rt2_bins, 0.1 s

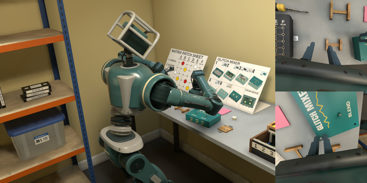R 470 -29 58, 0 3 -100, -100 3 0, 15. L 425 162 114, 45 -9 -89, -18 -98 0, 40. Base. Camera -654 -1226 828, 47 80 -37, 84 -53 -9

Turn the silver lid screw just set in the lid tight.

0 128 128 128 128 127 172 202 128 128 128 128 128 128 163 128 128 128
